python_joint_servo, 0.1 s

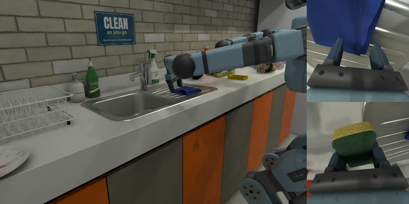R joints 96 27 -101 99 -95 73 -104, 612 -74 1023, 19 9 -98, 3 99 10, 55. L joints 77 39 -81 82 93 -79 36, 688 239 961, -2 -28 -96, 7 96 -28, 60. Torso joints 296. Camera -127 1160 1228, 72 -64 -28, -67 -74 -4
right.servo_j([1.681, 0.468, -1.756, 1.724, -1.655, 1.276, -1.823])
right.gripper.move(0.055)
left.servo_j([1.341, 0.689, -1.416, 1.424, 1.624, -1.382, 0.626])
left.gripper.move(0.060)
torso.move(0.296)

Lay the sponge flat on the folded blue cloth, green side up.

right.servo_j([1.681, 0.469, -1.756, 1.724, -1.655, 1.276, -1.822])
right.gripper.move(0.054)
left.servo_j([1.326, 0.685, -1.418, 1.418, 1.614, -1.367, 0.622])
